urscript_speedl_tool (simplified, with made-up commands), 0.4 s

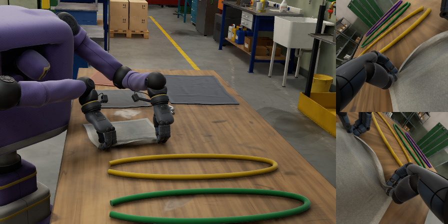R -177 578 1271, -2 100 1, 69 2 -73, 0, tips 18 33 103, 26 48 105, 7 48 105. L 5 577 1353, 0 100 2, -44 -2 90, 0, tips 19 -38 103, 26 -51 106, 7 -51 106. Camera 592, 2 33 94, 100 -6 0

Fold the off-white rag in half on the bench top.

right: speedl(in_tool([0.006, 0.000, -0.060, 0.00, 0.00, 0.00]), a=5)
right: rq_move(255)
right: set_thumb([0.003, 0.009, -0.003])
right: set_index([0.000, -0.009, -0.004])
right: set_middle([0.000, -0.005, 0.000])
left: speedl(in_tool([0.006, 0.002, -0.059, 0.00, 0.00, 0.00]), a=5)
left: rq_move(255)
left: set_thumb([0.000, 0.000, 0.000])
left: set_index([0.000, 0.004, -0.001])
left: set_middle([0.000, 0.003, -0.002])
